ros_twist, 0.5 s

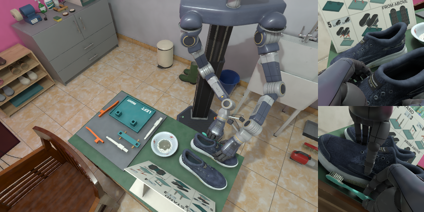R 496 -16 24, 23 -9 -97, 84 -49 24, 4, tips 16 34 124, 23 53 124, 3 53 124, -13 52 122, -28 52 109. L 577 -17 62, -20 -38 -90, -89 47 0, 71, tips 16 -1 124, 21 -86 125, 4 -89 125, -12 -92 121, -26 -89 109. Base. Camera 1005 -270 1039, -59 -9 -80, -9 99 -5

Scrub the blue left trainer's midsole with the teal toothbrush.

right_twist: {linear: {x: -0.061, y: -0.140, z: 0.001}, angular: {x: 0.00, y: 0.00, z: 0.01}}
right_gripper: {position: 0.000}
right_thumb: {thumb_x: 0.000, thumb_y: 0.000, thumb_z: 0.000}
right_index: {index_x: 0.000, index_y: -0.001, index_z: 0.000}
right_middle: {middle_x: 0.000, middle_y: 0.000, middle_z: 0.000}
right_ring: {ring_x: 0.000, ring_y: 0.000, ring_z: 0.000}
right_little: {little_x: 0.000, little_y: 0.000, little_z: 0.000}
left_twist: {linear: {x: -0.001, y: -0.002, z: 0.000}, angular: {x: 0.00, y: 0.00, z: 0.00}}
left_gripper: {position: 0.056}
left_thumb: {thumb_x: 0.000, thumb_y: 0.000, thumb_z: 0.000}
left_index: {index_x: 0.000, index_y: 0.000, index_z: 0.000}
left_middle: {middle_x: 0.000, middle_y: 0.000, middle_z: 0.000}
left_ring: {ring_x: 0.000, ring_y: 0.000, ring_z: 0.000}
left_little: {little_x: 0.000, little_y: 0.000, little_z: 0.000}
cmd_vel: {linear: {x: 0.000, y: 0.000}, angular: {z: 0.000}}
